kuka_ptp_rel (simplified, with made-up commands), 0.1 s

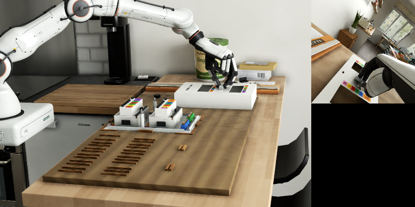R joints -35 54 52 -47 52 41, 793 432 96, 6 0 -100, 100 -3 6, 9, tips 22 54 176, 35 85 178, 10 85 178, -13 58 84, -30 58 76. Torso joints 582. Base. Camera 1034 -1577 544, -24 94 -25, 97 24 -4

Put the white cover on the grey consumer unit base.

PTP_REL {A1 -0.01, A2 -0.59, A3 -0.68, A4 0.26, A5 1.28, A6 -1.31}
GRIP(0.0)
